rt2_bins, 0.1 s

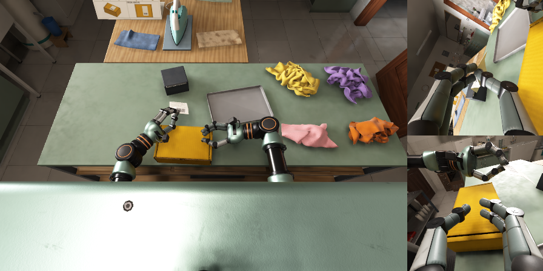R 397 -7 981, 0 96 -28, 99 -5 -14, 16, tips 0 -17 146, 12 16 146, -12 16 147. L 483 114 1012, 79 -60 -10, -31 -26 -91, 0, tips 0 7 144, 12 -4 145, -12 -5 146. Base. Head 0 66. Camera 112 1 1627, 41 0 -91, 0 -100 0

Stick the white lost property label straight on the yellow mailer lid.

0 128 128 128 128 128 128 223 128 128 128 128 128 128 128 128 128 109 124 127 123 131 127 255 128 128 128 128 128 128 128 128 128 128 128 128 128 128
